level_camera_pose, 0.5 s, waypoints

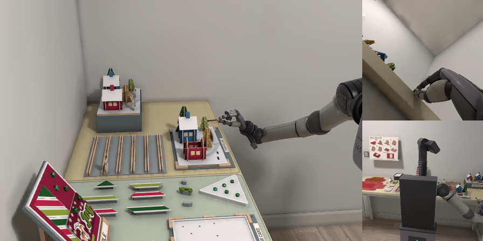R 171 615 1306, -98 0 -20, 0 -100 0, 0, tips 13 34 105, 14 47 106, 5 36 59, -8 34 52. Base. Camera 614, 1 43 90, 100 -1 0
R543654576402500480500400500000t500500500i500500500m500500500r500500500 B500500500

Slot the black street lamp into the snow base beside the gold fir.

R543611576402500480500400500000t501504499i501496499r500501499
